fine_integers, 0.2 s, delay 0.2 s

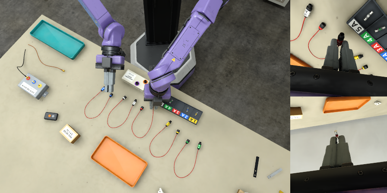R 596 -249 171, 88 -13 -46, 18 98 7, 4. L 634 -88 64, 16 -15 -98, 4 99 -15, 9. Camera 931 -84 955, -35 -4 -93, 4 100 -6
59640,-24890,17118,2313,20363,-392,422,63419,-8777,6363,453,29741,-2263,926

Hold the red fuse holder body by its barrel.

59632,-24901,17108,2315,20363,-391,4,61617,-7725,8407,-4073,31705,-3884,0
